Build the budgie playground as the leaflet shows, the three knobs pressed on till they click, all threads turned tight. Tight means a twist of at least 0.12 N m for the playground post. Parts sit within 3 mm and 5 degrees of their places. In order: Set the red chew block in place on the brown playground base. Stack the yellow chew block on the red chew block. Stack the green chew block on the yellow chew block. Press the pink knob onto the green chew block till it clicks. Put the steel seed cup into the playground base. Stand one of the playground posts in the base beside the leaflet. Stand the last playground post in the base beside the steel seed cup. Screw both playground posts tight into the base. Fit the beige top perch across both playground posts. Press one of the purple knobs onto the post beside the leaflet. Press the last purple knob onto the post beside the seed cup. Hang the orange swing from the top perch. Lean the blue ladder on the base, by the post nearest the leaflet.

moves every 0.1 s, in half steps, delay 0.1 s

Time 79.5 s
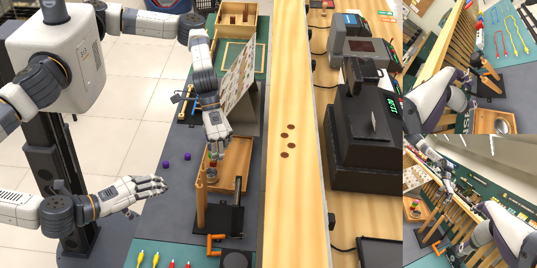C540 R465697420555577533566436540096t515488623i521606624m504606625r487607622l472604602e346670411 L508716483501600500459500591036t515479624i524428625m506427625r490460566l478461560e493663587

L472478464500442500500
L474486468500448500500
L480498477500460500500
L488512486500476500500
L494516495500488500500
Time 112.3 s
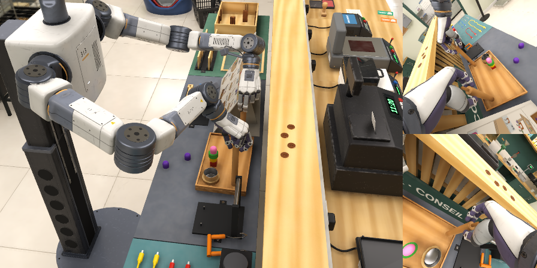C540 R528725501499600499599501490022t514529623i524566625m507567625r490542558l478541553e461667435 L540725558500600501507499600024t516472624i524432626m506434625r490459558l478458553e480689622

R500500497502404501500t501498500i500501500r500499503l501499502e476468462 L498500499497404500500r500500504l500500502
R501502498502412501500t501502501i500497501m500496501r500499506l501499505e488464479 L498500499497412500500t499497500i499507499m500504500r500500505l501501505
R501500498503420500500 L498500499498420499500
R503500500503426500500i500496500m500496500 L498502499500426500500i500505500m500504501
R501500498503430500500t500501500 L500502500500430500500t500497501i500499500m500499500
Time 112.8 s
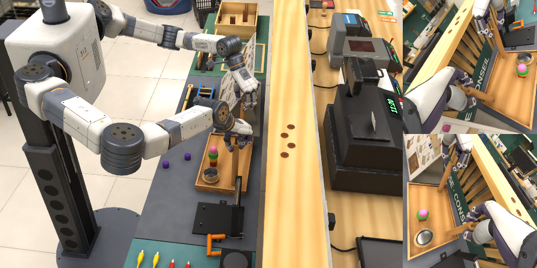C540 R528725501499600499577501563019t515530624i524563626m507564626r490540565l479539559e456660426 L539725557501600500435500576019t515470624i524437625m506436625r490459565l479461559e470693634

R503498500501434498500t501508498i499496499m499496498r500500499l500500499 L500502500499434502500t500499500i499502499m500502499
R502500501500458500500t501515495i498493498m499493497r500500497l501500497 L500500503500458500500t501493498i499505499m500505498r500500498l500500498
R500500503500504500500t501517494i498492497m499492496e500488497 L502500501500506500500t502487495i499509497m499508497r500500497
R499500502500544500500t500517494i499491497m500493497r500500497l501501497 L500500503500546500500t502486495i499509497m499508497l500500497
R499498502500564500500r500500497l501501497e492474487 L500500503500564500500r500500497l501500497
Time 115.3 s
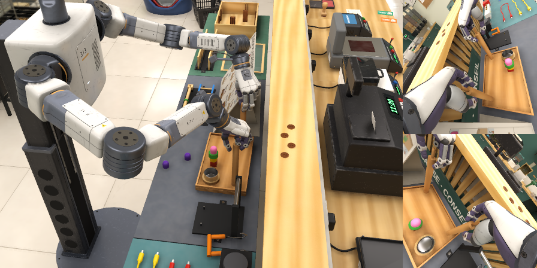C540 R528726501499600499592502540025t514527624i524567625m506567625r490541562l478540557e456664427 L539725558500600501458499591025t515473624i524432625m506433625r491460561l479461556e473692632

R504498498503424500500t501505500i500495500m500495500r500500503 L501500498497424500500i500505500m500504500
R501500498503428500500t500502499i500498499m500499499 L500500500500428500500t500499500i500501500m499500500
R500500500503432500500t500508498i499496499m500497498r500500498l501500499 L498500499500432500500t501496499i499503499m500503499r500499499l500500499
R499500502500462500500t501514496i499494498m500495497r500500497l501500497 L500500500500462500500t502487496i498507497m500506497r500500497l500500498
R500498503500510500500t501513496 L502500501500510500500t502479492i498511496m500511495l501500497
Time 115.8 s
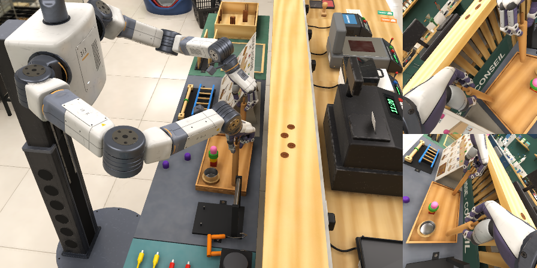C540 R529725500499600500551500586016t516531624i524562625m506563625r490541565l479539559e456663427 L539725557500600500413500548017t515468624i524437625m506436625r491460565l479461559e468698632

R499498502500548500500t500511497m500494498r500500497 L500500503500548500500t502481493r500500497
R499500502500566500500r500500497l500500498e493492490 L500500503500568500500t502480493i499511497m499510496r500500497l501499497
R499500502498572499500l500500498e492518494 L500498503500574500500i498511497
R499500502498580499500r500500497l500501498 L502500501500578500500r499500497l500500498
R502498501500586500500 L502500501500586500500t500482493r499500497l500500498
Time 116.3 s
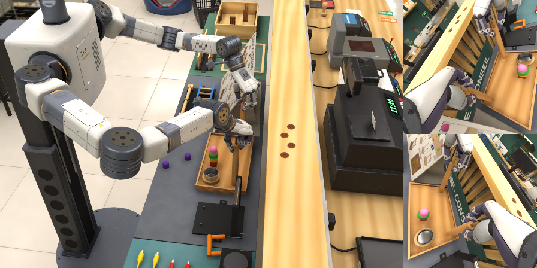C540 R528725501499600500584501555015t514532624i524561625m506563625r490540561l479540555e455663426 L539725557500600500443500582013t516466623i524438625m505437624r491460561l479460555e470695634

R502498501500594500500t502512496r500501497l500501498 L502500501500594500500t500484494i498510497m500509497l500500498
R502500501498602499500i499495498m500493497l500501498 L502500501500602500500t499485495i499509497m501508497r500499498l500499498
R500500503498610499500r500501498l500501498 L503500500500610500500t499486495r500499498l500499498
R502498501498612499500t502511497r499501498l500501498e546522579 L503500500499612502500t499487495i499508497m501507497
R502498501498608499500t502508498i499497499m499495498r500501499l500500499 L501500498500608500500t499491497i499505498m500505498
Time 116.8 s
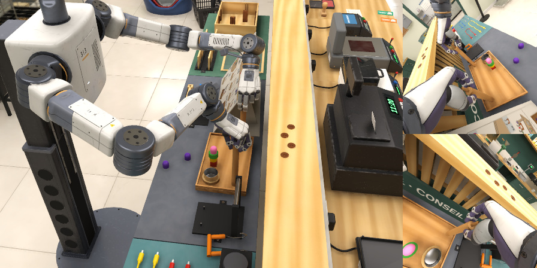C540 R529725501500600500596501471015t514532624i524561625m507563625r490541557l478541552e460669435 L540725558500600501527499596014t516467623i524438625m506437625r490459557l478460552e479688622

R499498502497592500500t500502500i500499500m500499500r500500501l500500501 L500500500500592500500t500497500i499501500m499502500r500500501l500500501
R499498502499568502500t500499500i500502500m500502500e526510562 L500498500500568500500t500501500i500498500m499499500
R499498502499538502500t500497500i500504500m500504500 L500498500500536500500t500502500i500496500m500496500
Lt500502500
R497500500m500502500
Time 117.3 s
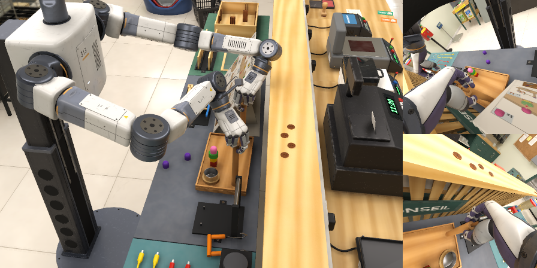C540 R529725501500600500562500422021t514529624i524565625m506566625r490542558l478541553e468672451 L540725557500600500576500565020t516470624i524435625m506434625r490459558l478460553e489678603

Rt501498500i500502500r500500502l500500502 Lt500501500
Rt501498500r500498503 Lt500502500i500499500r500500502l500500501
Rr500497504l501498504 L500502500t499503500r500502503l501501504
Rr500498503l500499503 Lr500500506
Rt500499500 Ll500500503
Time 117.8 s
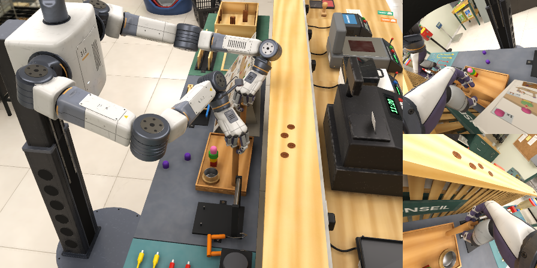C540 R529725501500600500562500422024t515527624i524566625m507567625r490539562l478540556e468672451 L540725557500600500576500565023t515472624i524434625m506433625r490461560l478460555e489678604

Rr500500502l500500502 Li500499501l500500502
Lt500501501r500500502l500500502
Rr500501503l501499502 Lm500499500r500500502
Rr500501501
Rr500501501 Ll500500501
Rr500501501
R500500500500496500500 L500500500500496500500
R501500498500474500500 L497500500500476500500
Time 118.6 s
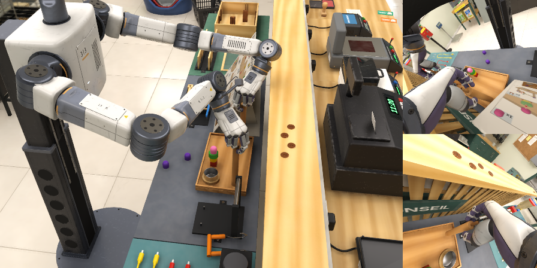C540 R529725501500600500562500422025t515527624i524566625m507567625r491540565l479539559e468672451 L540725558500600500576500565026t515474625i524432626m506432625r490460566l478460559e489679604

R502500497501448498500 L497502500500448500500e479526562
R502500497501420498500 L497500500500420500500
R500500497500400500500e461478419 L497500500500400500500
R497500498500390500500 L500498500500390500500
R498500499500390500500e457478431 L501498498498390499500
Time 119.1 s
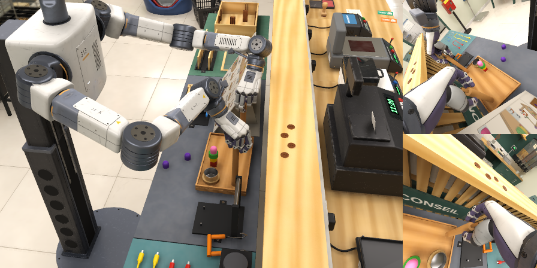C540 R529726501500600500593500463025t515526624i524566625m507567625r491540566l479539559e463670438 L539725558500600501534499594026t515474625i524432626m506432625r490460566l478460559e482686619

R498500499502396501500 L501498498498396499500
R501500498502402501500t500501500m500498500e478466463 L498500499498402499500t500496500i499504500m500501501
R501500498503410500500t500504500i500497500m500495500e490456477 L498500499497410500500t500494500i499507500m500504501e465530526
R502500497503420500500 L498500499497418500500e469544502
R502498497503424500500t500504500m500496500 L500500500498424499500t500499499i500502499
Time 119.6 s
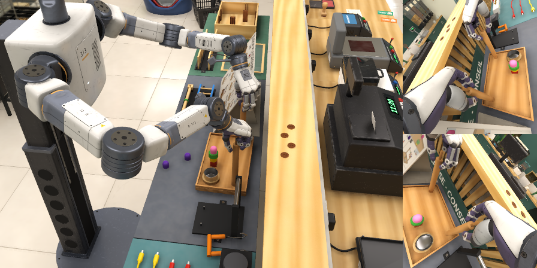C540 R529726501500600499587501549023t515528624i524566625m507565625r491540566l479539559e455662426 L539725557500600501449499586021t515471625i524436626m506434626r490460566l478460559e471692634

R503500500500430500500t500503500i500497500 L500500500500428500500t500496499i500503499m500502499r500500499
R502500501500436500500t501505499i500499500m500497499 L502502501500434500500t501491497i499505498m500503498r500500497l501500498
R500500503500472500500t501514495i499494498m499493497r499500497l500500498 L502502501500472500500t501489497i499506498m500505497
R499500502501518498500t502522492i498490497m499490495 L502500501500520500500m500504498r500500497l501500497
R499500502500554500500t501519493i498491497m499492496r500500497l501500497 L502500501502556501500t502490497i499506498r500500497
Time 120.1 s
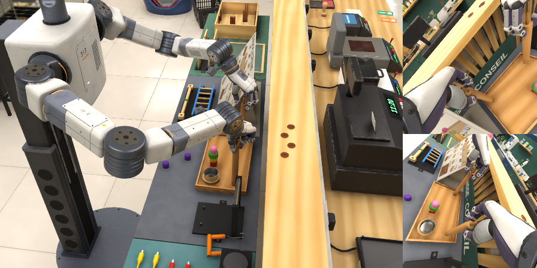C540 R529726500500600500553500585015t515532624i524563625m506561625r490540565l479539558e456663427 L539725557500600500413500550015t515467624i524438625m506437625r490460563l479460558e468698632

R499498502500568500500i499491497m500491496r500500497e490496487 L500500503500570500500t501487496i499507498m500505498l501500498
R500500503500574500500t503518494l501501498e492526497 L500500503500574500500t501488496m500504498r500500497l500500498
R500500503500580500500t504517494m500492497r500500497l500500498 L502500501500578500500t500488496l500500498
R500498503500588500500i498492498r500500497l500500498 L503500500500586500500t500488496m500505498r500500497l500500498
R500498503498596499500t504516495i498493498m500493497l500500498 L502500501500596500500r500499497l500499498
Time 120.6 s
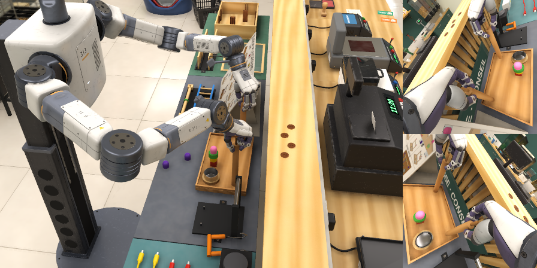C540 R529726500499600500589501545013t514533623i524562624m506561624r490540561l479540555e455665426 L539725557500600501452499588014t516467624i524438625m506437624r490460560l479460554e471694632

R502498504498604499500t503515495r500501497l500501498 L502500501500604500500t500487496l500499498
R503498502500608497500t503514496i499493498m500493498l500501498 L501500498500610500500l500499498
R503498502498612499500t503513496m500494498e548520583 L501500498500612500500
R503498502498606499500t502508498i499496499m500496499 L501500498500606500500t500492498i499505499m500503499
R502498504498588499500t501502500i499500500m500500499r500500501l500500501 L501500498500588500500t500498500i500501500m500501500l500500501
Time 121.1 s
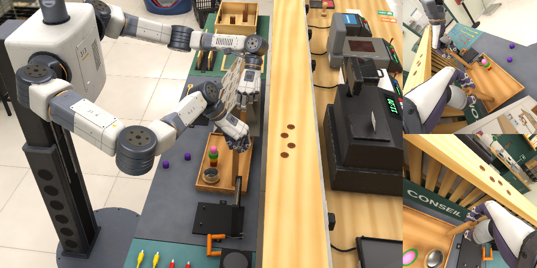C540 R529726500500600501591500458014t514532624i524562625m506560625r490541557l478541552e463671439 L540725557500600500540500592014t515467624i524438625m506437624r490459557l478459552e483686617

R500498503500554500500t500499500i500502500m500502500 L500500497500552500500t500501500i500498500m500498500
R499498502499502502500t501497500i500504500m500504500 L498500499502500501500t500503500i500496500m500496500
R500500500499454502500i500504500e488484463 L500502500503452500500e483522550
R498500499499416502500i500502500 L499502502501416498500m500499500
R497500498499396502500m500502500r500499501l500499501 L498500503500396500500
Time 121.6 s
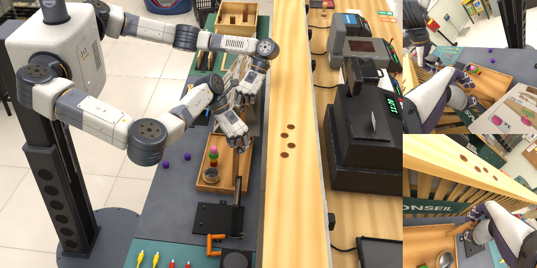C540 R529726501500600500581500441021t514529624i523566625m506564625r490541558l478541553e464671442 L540725557500600501556500583022t516471624i524435625m506433625r490459557l478459552e485684614

R497500498500388500500t501498500m500502500r500500503l501499504e452478417 L498498503500388500500t500502500i500498500r500501502l501501502
R498500499500390500500i500501500m500502500r500500504 L500500500498390499500m500499501r500501506l501502503
R500500497500396500500r500500503l500499504 L498500499498396499500l501502503
R500502497500402500500t501504500i500497500m500496500r500500505l500499504e479464464 L498500499498404499500t500496500i500505500m500503500r499500507l500501506
R501500498502410501500e491456478 L498500499498412499500m500505500e466530522
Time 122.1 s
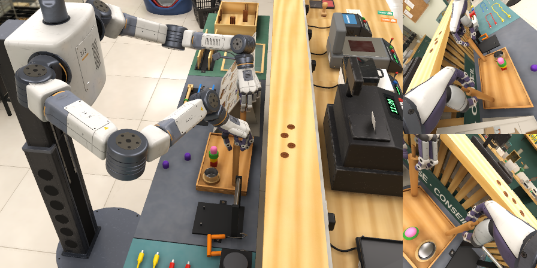C540 R529726501499600499595501530025t515527624i523567625m506567625r490540562l479539557e455665427 L539725557500600501467499594024t515472624i524433625m506433625r491460562l479461556e472692633

R504496498503420500500m500495500 L498500499498420499500i500506500
R502498497503426500500t500503501i500497501m500501500 L500500500500426500500i499502499m500501499
R502500497501430498500t500506498i500498499m500496498r500500499l500501499 L500500500500430500500t501491498i499504499m500504498r500499498l501499498
R500500500501438498500t501516494i499493497m500492496r500500497l501500497 L500500500500438500500t501484495i498507498m500507497r500500497
R499500502500480500500t502520492i499490496m500489496 L502500501500480500500t501487496i499506498m500506498l501500497
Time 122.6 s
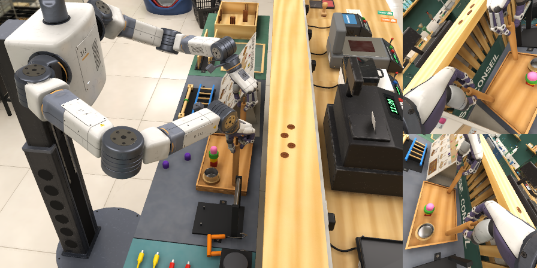C540 R529725500500600500556500583016t516532624i524564625m506563625r490540565l478539559e456665427 L539725557500600500416500554016t515468624i524438625m506436625r490459565l479461559e468698632

R499500502500528500500t501515495i499492498m500493498r500500497l501501497e499484494 L502500501500528500500t501487496i499507498m500507498r500500497l501500497
R499498502500560500500t501513496r500500497l501500497e494480488 L500500503500560500500r500500497
R498500503500570500500e490506490 L500500503500572500500r500500497l500500498
R499500502500574500500r499500497l500500498e494530498 L502500501500574500500r500500497l500500498e515484496
R500500500500582500500t502515495m500492497r499500497l500500498 L502500501500580500500t500489497l500500498
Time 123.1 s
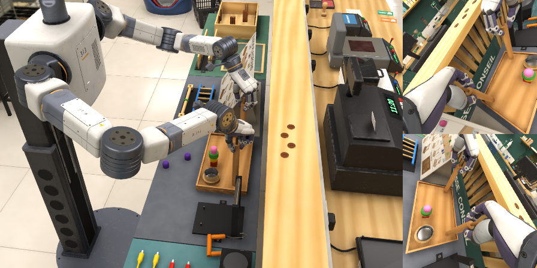C540 R529725500500600500576500565014t515533623i524562625m506562625r491540561l480539555e455663426 L539725557500600500433500574014t516467624i524438625m506437625r490460561l479461555e469695634

R502500501500590500500t502516495l500500498 L500500500499590502500t500490497i499506498m500505498r500499497l500499498
R500500503498596499500r500501498l500501498 L502500501499598502500i499505498l500499498
R500500503498604499500t502515495r500501498 L503500500500604500500t500491497r500499498
R502498501498610499500e543520569 L501500498500610500500i499505499r500499498l500499498
R502498501500612500500t502514496i498494498m499493497r500501499l500501499 L501500498500612500500
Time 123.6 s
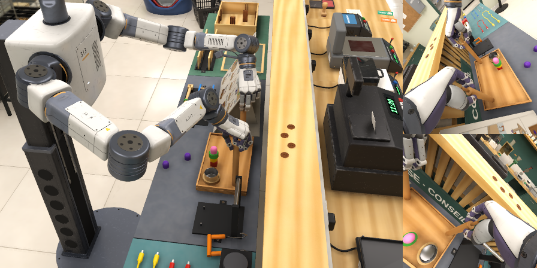C540 R529725501500600500600500492014t515533624i524562625m507562625r490541557l479540552e458670432 L540725557500600500506500600015t516467624i524438625m506438625r490459558l478460552e478690625

R502498501498602499500t501507498i499497499m500497499 L501500498500600500500t500495499i500502500m500502500r500499500l500499500
R502498501497584500500t500501500i501500500m501500500r500500501l500500501e532514574 L501500498501582498500t500499500i500500499m500499500r500501501l500501501
R500498500497542500500t500498500i501502500m501502500l500499501 L500500500501542498500t500502500i500497500m500497500l500501501
R500498500499490502500t501497500i500504500m500504500 L500500500501490498500t500503500i500495500m500495500
R498500499499444502500 L499502502501442498500i500496500e478528563
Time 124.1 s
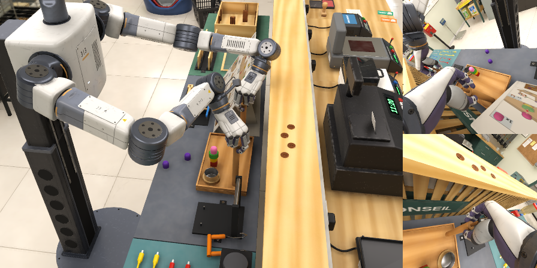C540 R529725501500600500567500426017t514531624i524563625m507563625r490541558l478541552e467674449 L540725557500600500573500569018t517470624i524437625m506437625r490459557l478460552e488680605

R498500499499412502500i500502500 L499502502500410500500i500498500m500499500
R498500499500394500500e458478416 L498500503500394500500t499502500r500500502l501500502
R497500498500388500500t500499500r500500502l501500502 L499498502500388500500m501500500r500500504l501502503
R498500496500392500500t500498500i500501500m500501500r500499504l501499504 L498498499498390499500i500499500m500499500r500501504l501501505
R498500499502400501500l500499503e469474452 L498500499498400499500r500502503
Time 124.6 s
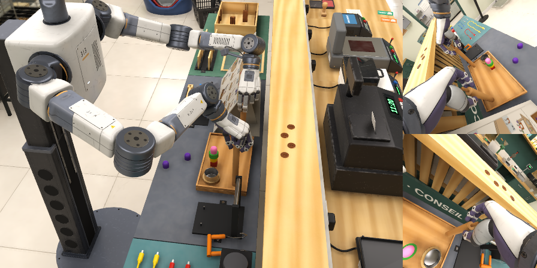C540 R529725501500600499599500489022t515529624i524566625m507566625r490541558l478540553e459670433 L540725558500600501508499600024t516473624i524434625m506434625r490460559l478460554e479689624

R501500498502408501500t500504500i500497500m500495500r500500506l500499505e481460466 L498500499498410499500t499495500i500505500m500505500r500500505l500500505
R501500498502416501500t500504500m500495500r500500505e493458482 L500500500498416499500i500505500m500505500e468530519
R502500497503422500500m500495500 L500500500497422500500t500495500i500505500
R501498498503426500500t500500501m500499500 L500500500499424502500t500498499i499500499m500500499l501500500
R501500498501430498500t501508498i499497499m499496498r500500499l501501499 L500500500500430500500t501492497i499503498m500503498r500499498l501499498
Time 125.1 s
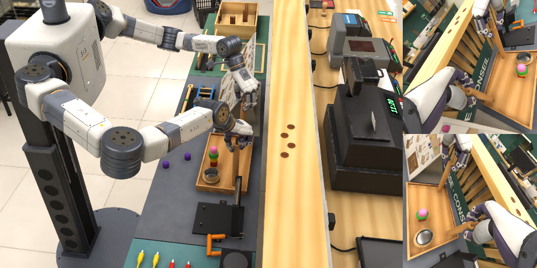C540 R529725500500600499577501563018t515531624i524564625m507564626r490540566l478539559e455663426 L539725557500600500435500576017t515469625i524437626m506436625r490460566l478461560e469695634

R500500500500438500500t502518494i498492498m499491496r500500497l501501498 L498500499500440500500t502486495i499506498m500506497r500500497l501500497
R499500502500460500500t502522492i498490497m499489495l501500497 L500500500500462500500t502483494i499509498m499508497
Rt500512496i499493498m500493497r500500497l501500497 L500500500500484500500t503479493i498511497m499511496r500500497l500500497
R499498502r500500497 Lt503479492i498511496r500500497
Rm500494498r500500497l500500498 Lt503478492i498511496l501500498
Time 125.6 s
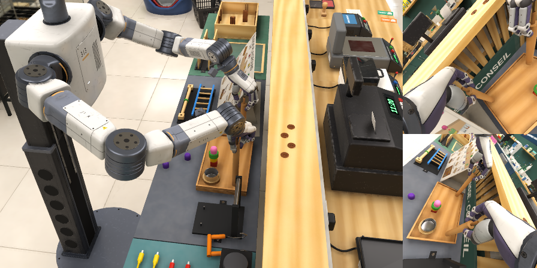C540 R529725500500600500545500589014t516533624i524563625m505561625r490540563l479539556e456666428 L539725557500600500409500542014t514467623i524438625m506438624r490460563l479461557e468699631

Rt500512496r500500497l500500498 L500500500t503480493r500500497l501499498
R499498502500512500500t499511497i499495499r500500497l500500498 L501500498500512500500t503482494i498509497m500508497l500499498
R496498502500534500500t499510497m501495498l500501498 L503500500500536500500t503483494m500507497r500499497l500500498
R495498504500556500500t500511497r500501498l500501498 L504498501500556500500t502484495i499508498m500506498l500500498
R495500504500568500500t502512496m500493497e491496488 L503498500500568500500t501485495m500505498l500499498
